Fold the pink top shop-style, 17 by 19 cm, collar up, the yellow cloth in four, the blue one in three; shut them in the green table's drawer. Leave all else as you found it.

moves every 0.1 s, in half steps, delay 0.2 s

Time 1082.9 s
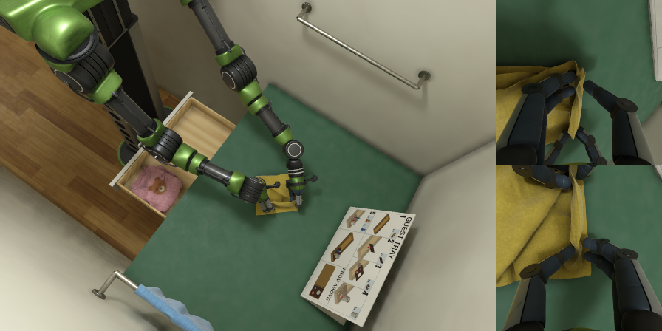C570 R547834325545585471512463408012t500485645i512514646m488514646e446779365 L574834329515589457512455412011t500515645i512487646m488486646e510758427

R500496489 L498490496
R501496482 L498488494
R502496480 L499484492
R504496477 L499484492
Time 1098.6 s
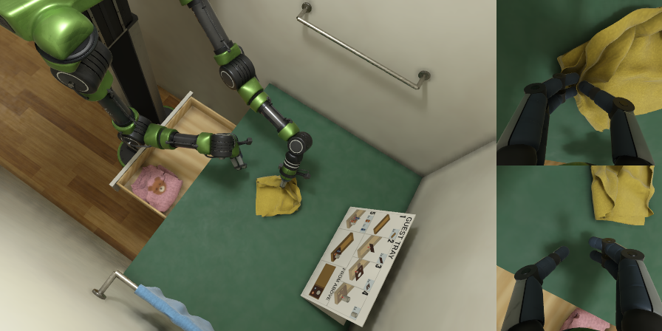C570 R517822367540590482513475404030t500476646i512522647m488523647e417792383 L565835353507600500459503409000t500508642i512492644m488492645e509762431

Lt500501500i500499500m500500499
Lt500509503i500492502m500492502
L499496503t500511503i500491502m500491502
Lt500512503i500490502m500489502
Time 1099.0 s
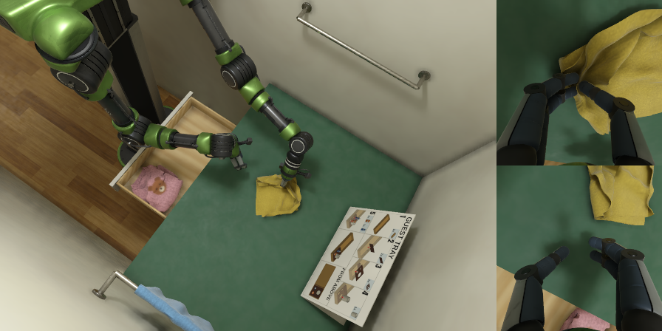C570 R517822367540590482513475404030t500476646i512522647m488523647e417792383 L565836354506600500458503409001t500509643i512491645m488491645e510761430

L498494501t500506501i500494501m500494501
Lt500505500i500495500m500495500
L496494502m500498500
L496492502t500502500
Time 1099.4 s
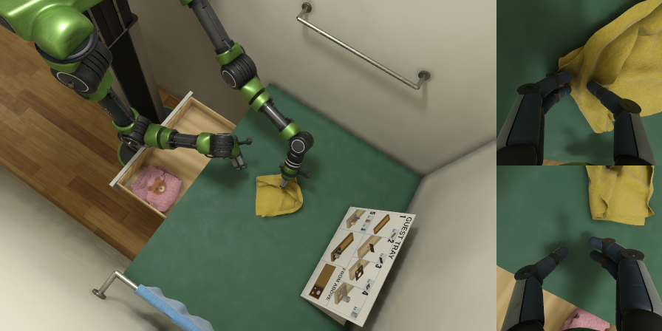C570 R517822367540590482513475404030t500476646i512522647m488523647e417792383 L565836354506600500458503409022t500520646i512481647m488481647e510761430

L497488503
L499482503499500498500
L499478503
L498474501498500496500
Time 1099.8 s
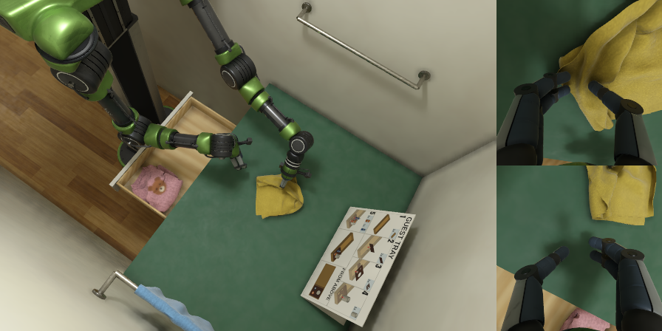C570 R517822367540590482513475404030t500476646i512522647m488523647e417792383 L565834354506600500458503409026t500522645i512479646m488479647e509761431

L496474502
L496474502498500496500
L497472503498500496500
L499472503
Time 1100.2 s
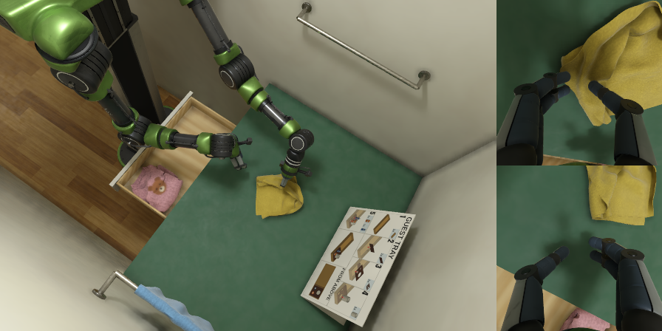C570 R517822367540590482513475404030t500476646i512522647m488523647e417792383 L565831354508600500458503409026t500522645i512479646m488479647e508763432

L499474503497500497500
L498478501
L498484501
L498488501499500498500
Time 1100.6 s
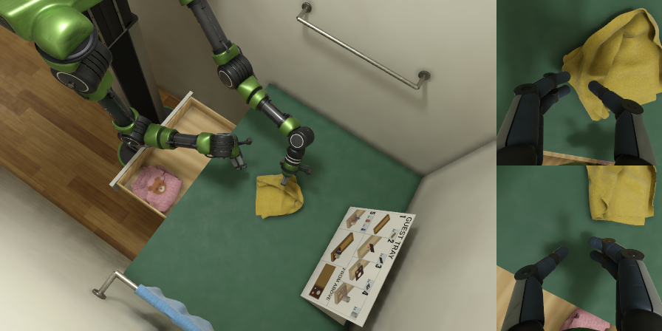C570 R517822367540590482513475404030t500476646i512522647m488523647e417792383 L565826354510600498458502409026t500522645i512479646m488479647e507765433

hold
hold
hold
L500498500497500503500
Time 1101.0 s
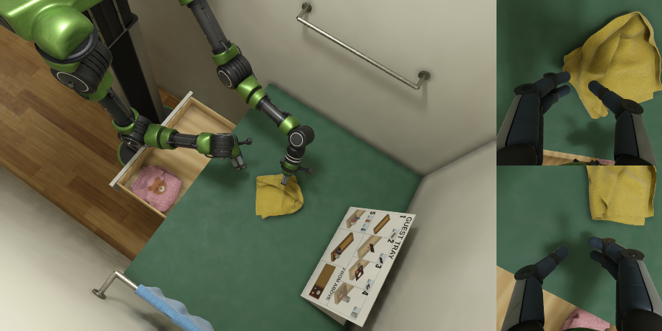C570 R517822367540590482513475404030t500476646i512522647m488523647e417792383 L565825354511599498458502409026t500522645i512479646m488479647e506766434

L502500499493500505500
L505500496489500509500
L506504493484500513500
L508506493479502517500
L506512493478502520500
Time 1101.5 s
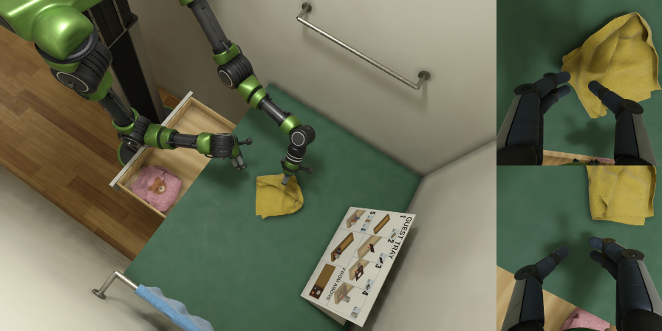C570 R517822367540590482513475404030t500476646i512522647m488523647e417792383 L565825354508600495458499409026t500522645i512479646m488479647e507765434

L507514495476502521500
L505516496476500521500
L504520498477500518500
L499522498479500517500
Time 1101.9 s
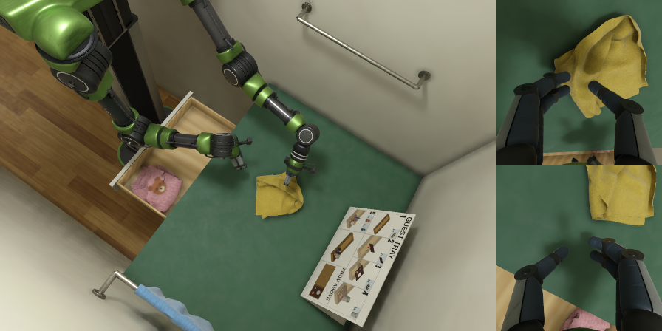C570 R517822367540590482513475404030t500476646i512522647m488523647e417792383 L567827352497599483458484411026t500522645i512479646m488479647e512762434

L500526500481502512500
L498530501484502509500
L498528501489500505500
L496520502493500503500
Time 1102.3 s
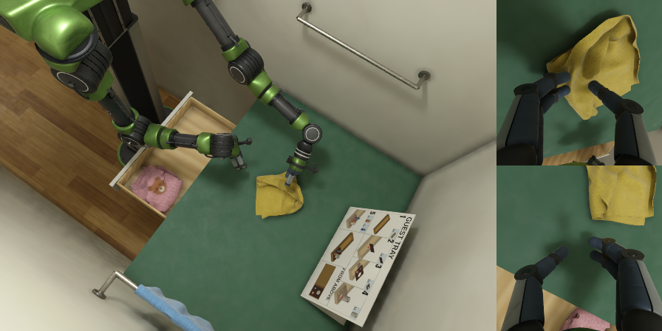C570 R517822367540590482513475404030t500476646i512522647m488523647e417792383 L567831351487595471460469414026t500522645i512479646m488479647e517758435

L494512502
L493504499
L490500496
L488498492i500500501e510470483
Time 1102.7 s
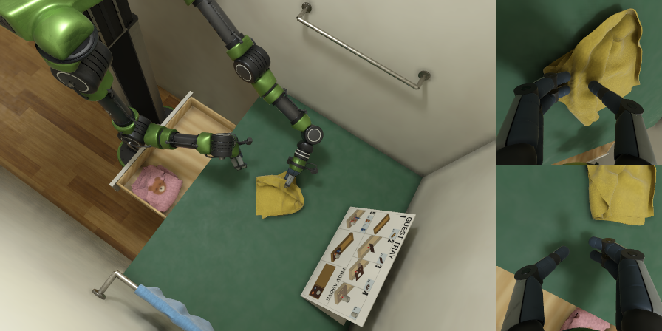C570 R517822367540590482513475404030t500476646i512522647m488523647e417792383 L567835350485593466461463416026t500522645i512479646m488479647e521751433

L484496487e501486487
L481494484e494498490
L478496483e492498490
L479496485e498486486
